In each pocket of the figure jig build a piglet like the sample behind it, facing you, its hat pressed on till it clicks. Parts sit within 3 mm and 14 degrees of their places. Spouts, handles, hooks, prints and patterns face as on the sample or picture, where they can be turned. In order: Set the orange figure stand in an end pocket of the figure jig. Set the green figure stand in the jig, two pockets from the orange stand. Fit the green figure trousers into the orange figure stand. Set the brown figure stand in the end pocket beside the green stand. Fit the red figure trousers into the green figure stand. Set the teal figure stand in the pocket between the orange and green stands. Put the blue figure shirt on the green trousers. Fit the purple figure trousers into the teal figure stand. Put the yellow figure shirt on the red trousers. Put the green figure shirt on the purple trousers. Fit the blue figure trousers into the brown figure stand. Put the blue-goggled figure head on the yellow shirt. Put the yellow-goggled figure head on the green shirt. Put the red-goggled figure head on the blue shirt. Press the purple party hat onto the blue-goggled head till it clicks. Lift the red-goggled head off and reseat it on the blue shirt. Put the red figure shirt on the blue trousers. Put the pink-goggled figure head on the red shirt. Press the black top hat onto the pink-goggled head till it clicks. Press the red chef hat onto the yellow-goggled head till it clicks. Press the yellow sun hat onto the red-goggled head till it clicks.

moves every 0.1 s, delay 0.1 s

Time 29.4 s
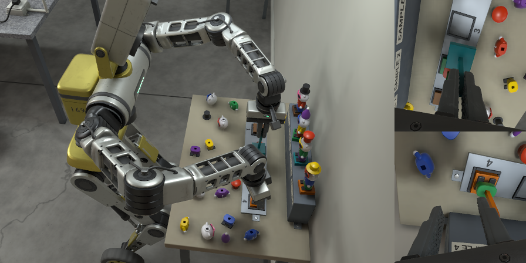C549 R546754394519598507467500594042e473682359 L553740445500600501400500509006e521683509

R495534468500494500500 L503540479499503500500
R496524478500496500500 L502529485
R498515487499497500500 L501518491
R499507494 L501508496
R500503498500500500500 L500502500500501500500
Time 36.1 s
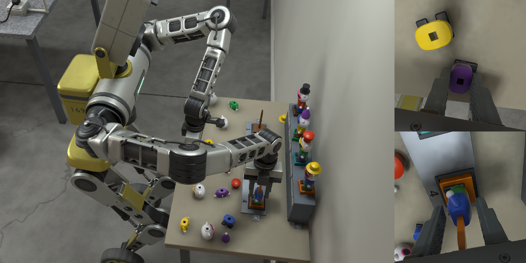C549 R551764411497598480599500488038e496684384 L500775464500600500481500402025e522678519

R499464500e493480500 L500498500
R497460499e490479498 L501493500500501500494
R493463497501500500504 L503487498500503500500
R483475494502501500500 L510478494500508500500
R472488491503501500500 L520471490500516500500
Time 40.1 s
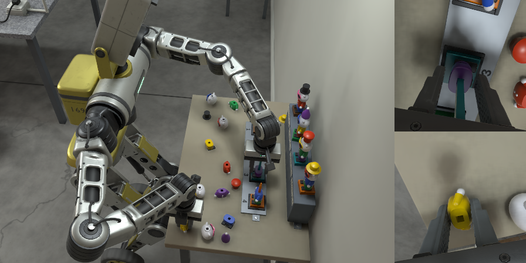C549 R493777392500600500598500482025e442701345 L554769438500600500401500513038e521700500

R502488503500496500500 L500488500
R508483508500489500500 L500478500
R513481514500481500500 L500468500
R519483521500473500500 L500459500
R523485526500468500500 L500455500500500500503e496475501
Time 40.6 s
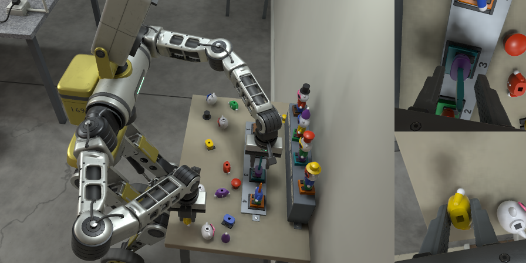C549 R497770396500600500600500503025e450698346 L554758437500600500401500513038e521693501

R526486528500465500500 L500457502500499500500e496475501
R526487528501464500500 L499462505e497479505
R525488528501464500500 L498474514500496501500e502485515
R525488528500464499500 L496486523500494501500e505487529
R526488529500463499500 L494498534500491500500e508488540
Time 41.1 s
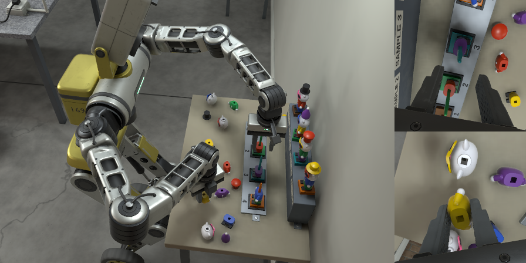C549 R510763411500600500577500563025e471692355 L553739442500600500400500508041e521683508

R526488528500463500500 L493506542500489500500
R525489528500464500500 L492512545500488500500
R525488528501464500500 L492516545500488500500
R526488528501464500500e525493525 L492517545500488501500
R526488528500464500500 L492518545500488501500e497500543
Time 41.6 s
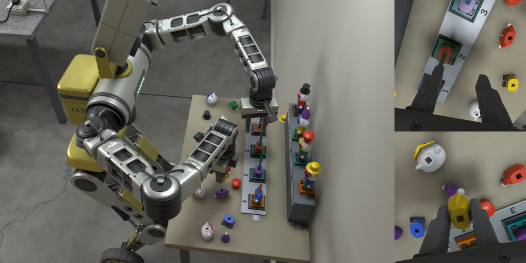C549 R524756426499600500520500598025e487689368 L549744464501600500401501488041e523681534

R526488528500463499500 L492518545500488500500
R525489527500463499500 L492517545501488500500
R525488528500464499500 L493517545501488501500
R525488528500464500500 L493518545500488501500
R526488528500463500500 L492518545500488500500e485505539
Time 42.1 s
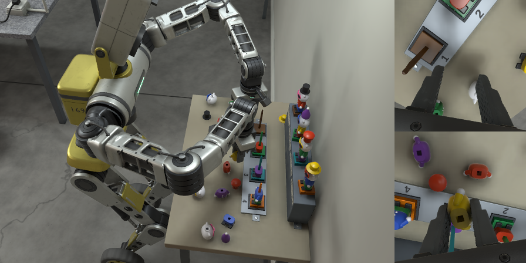C549 R538750442500600500454500589025e498688384 L545753489500600500406500465041e518684557

R526489528500463500500 L492518545500489500500e483505537
R525490528501464499500 L492517544500489500500
R525491528501464499500 L492518544500488501500
R524495525500466499500 L493516539501489500500
R521499523500470500500 L494513533501491500500
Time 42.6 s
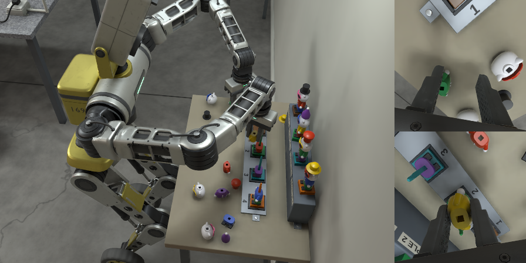C549 R551744457500600500409500541025e505689404 L540763512500600500416500446041e508688576

R515502516500478500500 L496509524500494500500
R510502510500486499500 L498506515500496500500
R505501504500493499500 L499503506
hold
L500500500
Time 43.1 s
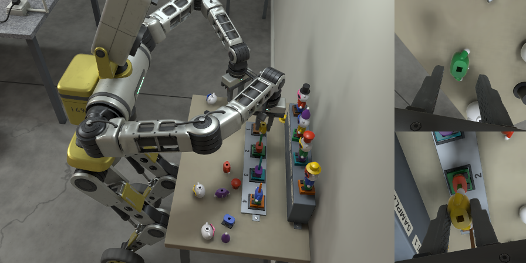C549 R557745463500600500401500512025e507691412 L539767521500600500421500439041e504691581

hold
R500501500
R500504500
R500507500
R500510500
R500512500
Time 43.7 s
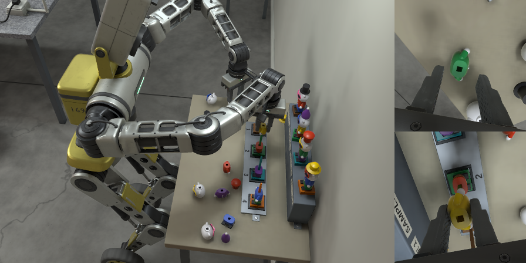C549 R557747463500600500401500512025e507692411 L539767522500600500421500439041e504691581

R500516500
R500520500
R500522500
R500522500 L500501500
R500522500 L500508501
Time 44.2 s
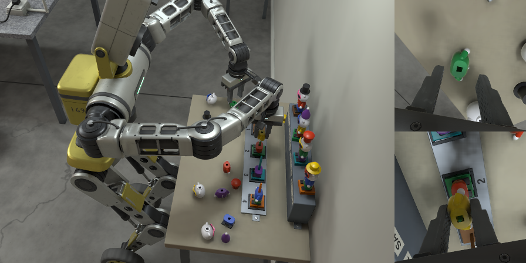C549 R557757463500600500401500512025e508698411 L539767521500600500421500439041e504691581

R500521500 L500515501e503502497
R500516500 L500520500
R500510500 L501521500
R500505500 L500518500
R500503500 L500512500
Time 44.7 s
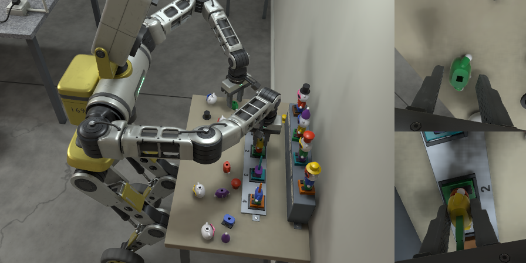C549 R557766463500600500401500512025e508702411 L539776522500600500421500439041e506693580

L500506500
R500500500500500500513 L500502500500500500479
hold
R500499500 L500499500
R500493500
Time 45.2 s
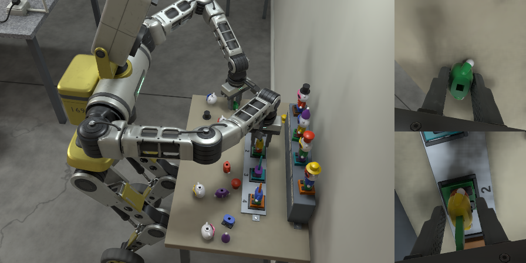C549 R557766463500600500401500512038e508702411 L539778522500600500421500439025e506694579

R500486500 L500498500
R500474500 L500493499500500500494
R499464499 L501487495500501500500
R498462496500499500500 L502480485500504500500
R496467491501496500503 L504474474500507500500
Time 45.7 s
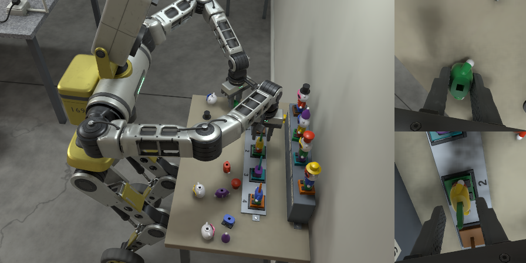C549 R557753463500600500401500512038e507694410 L539774520500600500420500440025e507692578

R492478481502491500500 L507473463500510500500e518484473
R487489470503485500500 L508474455500512500500e522484464
R483496460503481501500 L508475452500512500500e521486461
R480499454504478501500 L508476452500513500500e519489459
R478501453504477501500 L508475452500513500500e516490459
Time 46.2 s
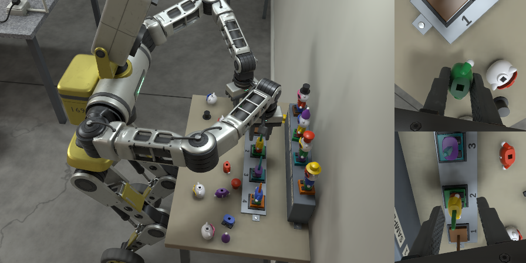C549 R551745448500600504401500487041e501692389 L543760498500600500410500457025e517684560

R478504452504477501500e475504454 L508475451500513500500e513490458
R479510454503478502500 L508475452500513500500e511492457
R480516455503478502500 L508476452500513500500e508493456
R480521456503479503500 L509482450499513500500e506496454
R481523456503479503500 L509487448499513500500
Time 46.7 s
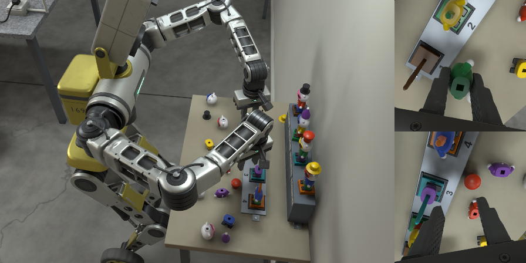C549 R539750423494599510415501448041e487697368 L548747472500600501402500480025e523681536

R481524457503479503500 L509493448500514499500
R481524457502479502500 L509498448500514499500
R482522460502481502500 L509501450500513499500
R484519466502483503500 L508502456499512500500
R489515476501488502500 L506502469499508500500e491508464
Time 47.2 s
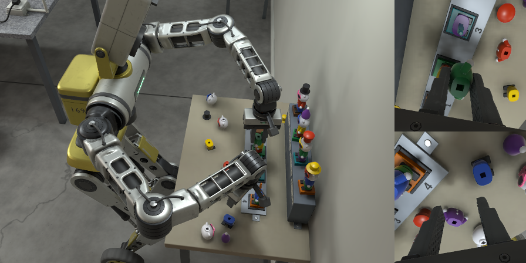C549 R529762400486598512439500421041e475703357 L552744444500600501400500506025e521687507

R494510486500493501500 L505503482500505499500
R498504494 L503501492
R499501498500499500500
hold
hold
